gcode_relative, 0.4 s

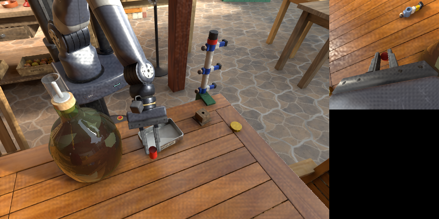R 549 21 124, 59 -26 -77, -40 -91 0, 23. Camera 799 -119 588, -55 41 -72, 61 80 -1

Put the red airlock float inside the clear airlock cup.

G91 G1 X-43.7 Y-23.6 Z78.9 A0.1 B0.2 C-10.2 S20.7
